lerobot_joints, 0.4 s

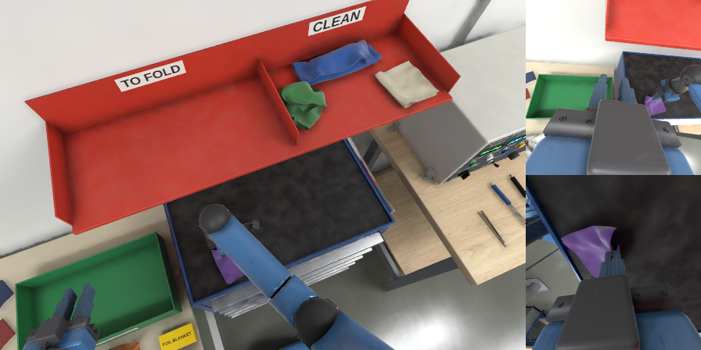R joints -23 38 57 1 -98 -66, 591 10 51, -6 -1 -100, 100 0 -6, 2. L joints 22 12 143 26 -100 -12, 527 296 357, 84 -12 -53, -14 -99 0, 24. Torso joints 844. Base. Camera 336 -20 991, 42 -15 -90, -37 -93 -2
{"right_j1.pos": -23.5, "right_j2.pos": 37.7, "right_j3.pos": 57.1, "right_j4.pos": 1.0, "right_j5.pos": -98.0, "right_j6.pos": -66.4, "right_grip.pos": 3, "left_j1.pos": 22.3, "left_j2.pos": 12.5, "left_j3.pos": 143.0, "left_j4.pos": 25.6, "left_j5.pos": -100.2, "left_j6.pos": -12.4, "left_grip.pos": 26, "t1.pos": 844.4, "forward.pos": 0.0, "left.pos": 0.0, "turn_left.pos": 0.0}

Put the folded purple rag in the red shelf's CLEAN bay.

{"right_j1.pos": -24.0, "right_j2.pos": 35.4, "right_j3.pos": 63.6, "right_j4.pos": 0.3, "right_j5.pos": -100.8, "right_j6.pos": -65.9, "right_grip.pos": 5, "left_j1.pos": 22.3, "left_j2.pos": 12.4, "left_j3.pos": 143.0, "left_j4.pos": 25.7, "left_j5.pos": -100.2, "left_j6.pos": -12.5, "left_grip.pos": 26, "t1.pos": 844.4, "forward.pos": 0.0, "left.pos": 0.0, "turn_left.pos": 0.0}
